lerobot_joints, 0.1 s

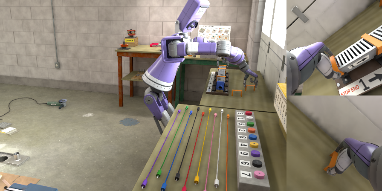R joints 119 9 -115 83 59 -53 81, 586 61 929, 0 0 -100, 98 19 0, 42, tips 15 7 124, 15 85 126, 6 44 65, -10 41 58. L joints 130 112 -109 110 84 -52 -2, 367 510 977, 0 0 -100, -100 1 0, 40, tips 14 -9 124, 15 -85 125, 6 -45 63, -10 -43 56. Torso joints 450. Base. Camera 400 -2085 1499, -28 91 -31, 96 29 0
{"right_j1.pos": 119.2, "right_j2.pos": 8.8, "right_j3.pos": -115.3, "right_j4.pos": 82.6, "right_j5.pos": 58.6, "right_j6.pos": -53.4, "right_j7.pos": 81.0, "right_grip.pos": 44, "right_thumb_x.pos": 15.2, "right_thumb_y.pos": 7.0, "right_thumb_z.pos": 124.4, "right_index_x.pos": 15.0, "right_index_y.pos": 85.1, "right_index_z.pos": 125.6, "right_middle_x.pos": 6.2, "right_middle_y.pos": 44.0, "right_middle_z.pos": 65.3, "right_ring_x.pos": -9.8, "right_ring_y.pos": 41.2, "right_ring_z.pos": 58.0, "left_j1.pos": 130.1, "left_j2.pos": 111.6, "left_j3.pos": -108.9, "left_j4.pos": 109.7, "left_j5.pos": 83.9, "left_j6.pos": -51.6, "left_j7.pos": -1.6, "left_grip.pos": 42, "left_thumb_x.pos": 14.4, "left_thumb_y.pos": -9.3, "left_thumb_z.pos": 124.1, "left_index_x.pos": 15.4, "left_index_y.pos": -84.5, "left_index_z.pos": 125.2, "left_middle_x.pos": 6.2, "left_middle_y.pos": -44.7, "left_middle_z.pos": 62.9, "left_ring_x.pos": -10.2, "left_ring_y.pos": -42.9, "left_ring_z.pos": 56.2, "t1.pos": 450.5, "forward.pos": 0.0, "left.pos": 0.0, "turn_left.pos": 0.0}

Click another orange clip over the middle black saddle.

{"right_j1.pos": 119.3, "right_j2.pos": 8.8, "right_j3.pos": -115.3, "right_j4.pos": 82.5, "right_j5.pos": 58.7, "right_j6.pos": -53.5, "right_j7.pos": 80.9, "right_grip.pos": 28, "right_thumb_x.pos": 15.2, "right_thumb_y.pos": 14.0, "right_thumb_z.pos": 124.4, "right_index_x.pos": 15.0, "right_index_y.pos": 79.1, "right_index_z.pos": 125.6, "right_middle_x.pos": 6.1, "right_middle_y.pos": 43.9, "right_middle_z.pos": 65.8, "right_ring_x.pos": -9.8, "right_ring_y.pos": 41.4, "right_ring_z.pos": 58.4, "left_j1.pos": 129.9, "left_j2.pos": 111.7, "left_j3.pos": -108.2, "left_j4.pos": 109.8, "left_j5.pos": 84.3, "left_j6.pos": -52.5, "left_j7.pos": -1.8, "left_grip.pos": 26, "left_thumb_x.pos": 17.5, "left_thumb_y.pos": -46.4, "left_thumb_z.pos": 116.5, "left_index_x.pos": 18.5, "left_index_y.pos": -50.3, "left_index_z.pos": 118.4, "left_middle_x.pos": 6.2, "left_middle_y.pos": -44.4, "left_middle_z.pos": 63.5, "left_ring_x.pos": -10.2, "left_ring_y.pos": -42.9, "left_ring_z.pos": 56.7, "t1.pos": 450.2, "forward.pos": -0.1, "left.pos": 0.1, "turn_left.pos": 0.0}
